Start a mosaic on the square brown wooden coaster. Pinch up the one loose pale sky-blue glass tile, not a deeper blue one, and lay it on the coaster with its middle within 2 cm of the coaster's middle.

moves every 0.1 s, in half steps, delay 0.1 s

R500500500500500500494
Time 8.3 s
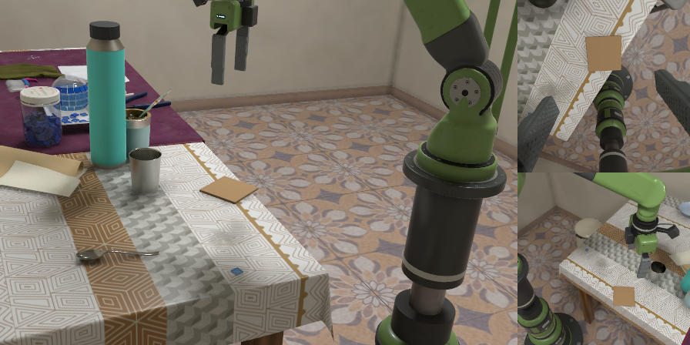C525 R492591555500600500535500594104

R502504489500502500500
R505512470500506500485
R507524443500508500500
R510534421500512500485
R512540410500514500500
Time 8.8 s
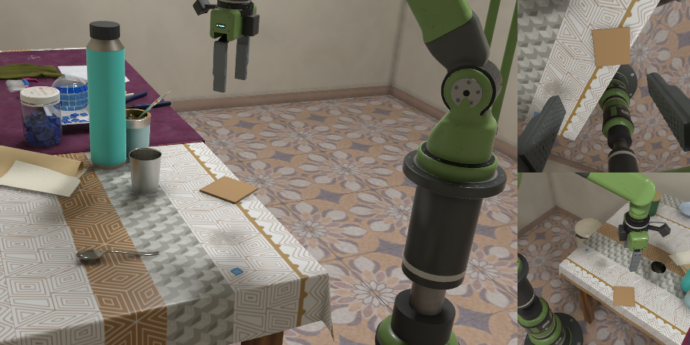C525 R493595546500600500539500592085

R513542408500516500485
R513542408500516500500
R513542411498514499485
R513546411497514500500
R512548413499516502484
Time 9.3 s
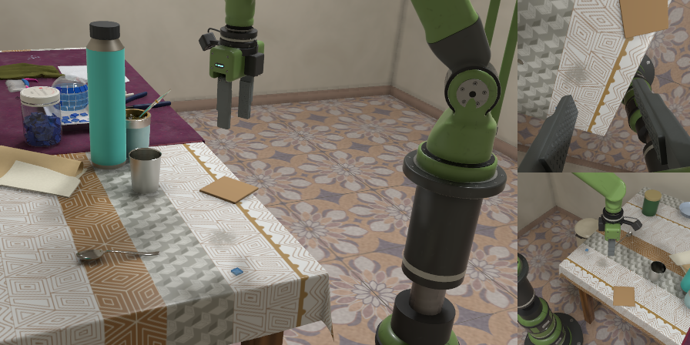C525 R496606522500600500552500586054

R512550413500516500500
R511550414500514500485
R512552415498514499500
R511556417497516500495
R510562421499516502500
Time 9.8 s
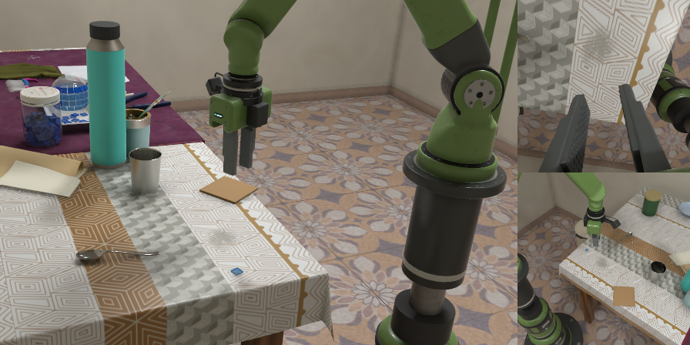C525 R499620498500600501563499577030

R510566424500514500500
R510570430498516499500
R510576437499516502500
R505576451499514502500
R505568467497512500500
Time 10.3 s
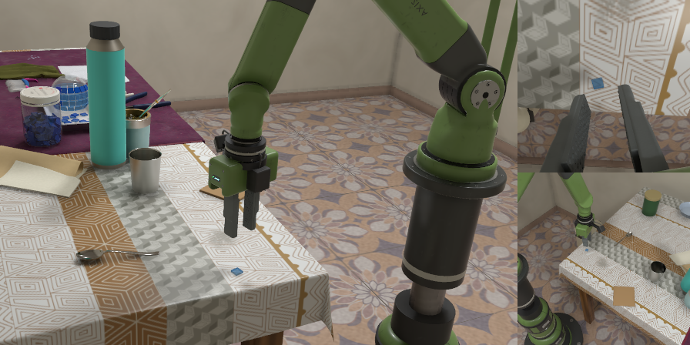C525 R501640479500600501574500568030

R502554483499508502500
R499538492500506500500
R500522497
hold
R500502500
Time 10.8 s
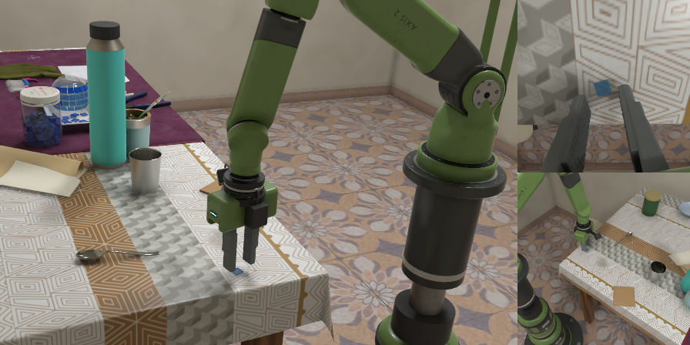C525 R501651476500600500578500563030

hold
R500500500500500500494
R499502502
R497506503500498500500
R499510504500496500500
R499510504500496500500
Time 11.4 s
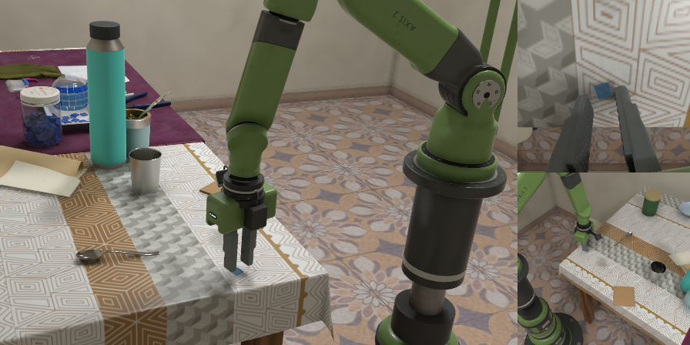C525 R501652476500600500577500564024

R497510503
R496510502499498502500
R499510502
R500510500
R500510500
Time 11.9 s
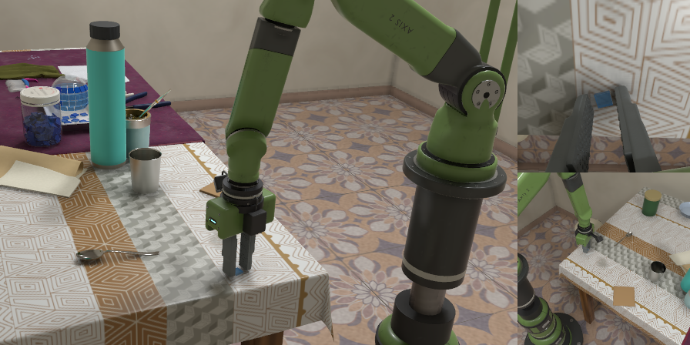C525 R501655477500600500576500565024

R500508500
R500500500
hold
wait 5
R500502500500498500485
hold
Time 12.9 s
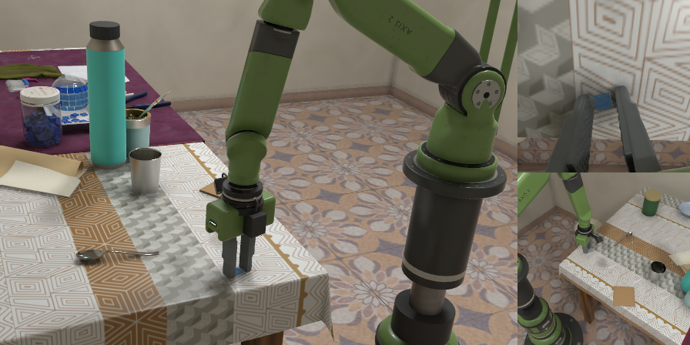C525 R501655477500600500576500565024

R500502500500500500500
hold
hold
hold
R500500500500500500494
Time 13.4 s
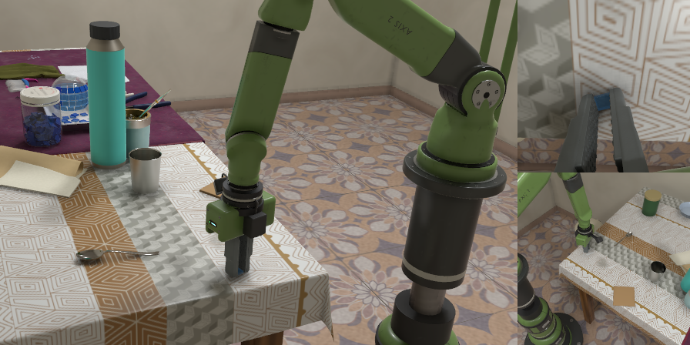C525 R501656477500600500576500566014

R500492500
R500482500
R500468500
R500460500
R500472500
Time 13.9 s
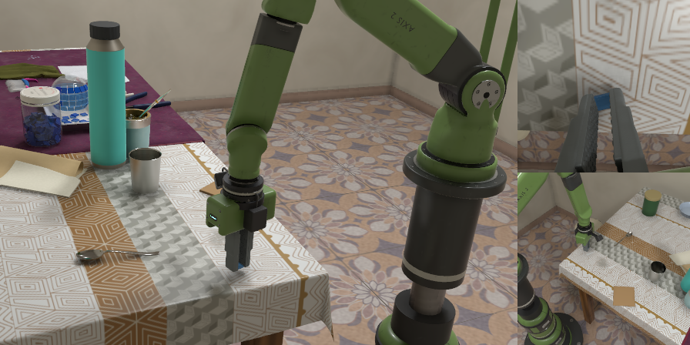C525 R501652477500600500576501566014

hold
hold
hold
R498492524
R495486551
